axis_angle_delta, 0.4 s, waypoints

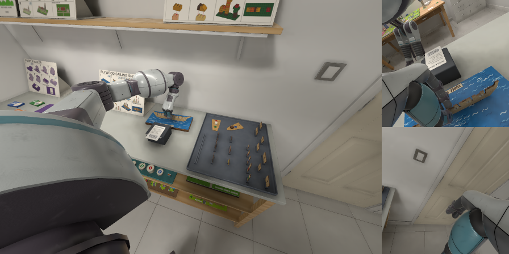R 648 -246 496, 0 0 -100, 100 0 0, 119, tips 21 -14 152, 30 130 154, 6 130 155. L 541 684 70, 7 13 -99, 81 56 13, 0, tips 21 -40 153, 30 -60 151, 7 -61 148. Base. Head 48 44. Camera 175 61 639, 49 53 -69, 74 -68 0

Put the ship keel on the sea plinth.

right position: 0.0 0.0 0.0; rotation: -0.90 -0.06 -0.43 0.1
left position: 0.0 0.0 -0.1; rotation: -0.50 -0.50 0.70 0.7; gripper: 0.0; thumb: 0.0 -0.2 0.0; index: 0.0 0.2 -0.1; middle: 0.0 0.0 0.0
base: 0.0 0.0 0.0
